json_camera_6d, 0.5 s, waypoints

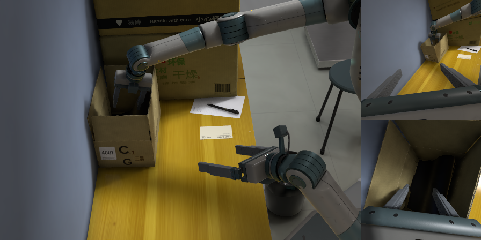R -202 -58 1979, -24 59 77, 97 10 22, 78. L 108 99 1357, -66 -5 75, 73 -28 62, 128. Camera 1389, -5 -76 -64
{"right": {"position": [-0.202, -0.058, 1.979], "rotation": [-0.054, -0.804, 0.592, 0.969, 0.100, 0.224], "gripper": 0.078}, "left": {"position": [0.108, 0.099, 1.357], "rotation": [-0.179, -0.959, -0.218, 0.734, -0.278, 0.620], "gripper": 0.128}}

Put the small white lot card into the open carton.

{"right": {"position": [-0.172, -0.142, 1.895], "rotation": [-0.143, -0.776, 0.614, 0.960, 0.042, 0.276], "gripper": 0.049}, "left": {"position": [0.108, 0.099, 1.357], "rotation": [-0.178, -0.960, -0.218, 0.734, -0.277, 0.620], "gripper": 0.128}}
